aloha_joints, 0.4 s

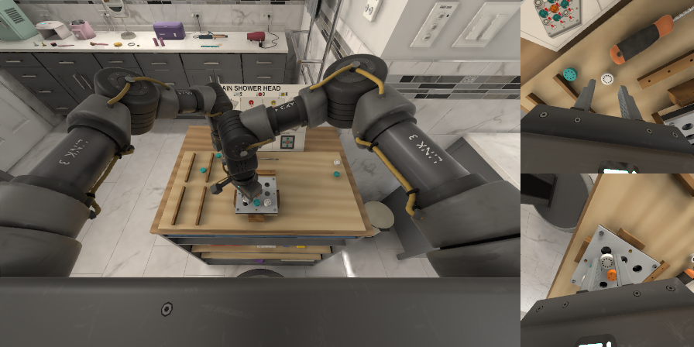R joints 95 -9 -108 99 -71 2 63, 407 49 113, 0 0 -100, 71 70 0, 25. L joints 92 6 -123 59 -62 18 102, 631 147 67, 0 0 -100, -71 -70 0, 42. Torso joints 826. Base. Head 0 54. Camera 122 1 652, 58 0 -81, 0 -100 0
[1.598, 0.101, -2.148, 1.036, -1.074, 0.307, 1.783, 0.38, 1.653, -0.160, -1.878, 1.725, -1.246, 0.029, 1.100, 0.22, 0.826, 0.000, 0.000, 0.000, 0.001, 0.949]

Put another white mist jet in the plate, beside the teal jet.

[1.599, 0.104, -2.146, 1.042, -1.073, 0.303, 1.786, 0.38, 1.626, -0.180, -1.892, 1.709, -1.238, 0.007, 1.104, 0.17, 0.826, 0.000, 0.000, 0.000, 0.001, 0.949]
